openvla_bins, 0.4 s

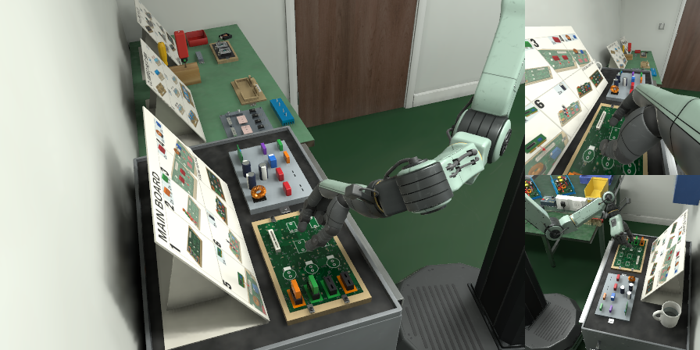R 89 115 886, -51 76 41, -23 -58 78, 18, tips 21 30 148, 20 82 150, 8 53 82, -14 50 74. Camera 710, -8 -79 -61

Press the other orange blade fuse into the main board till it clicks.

122 81 185 129 126 127 38 127 127 128 128 129 128 128 127 131 128 127 131
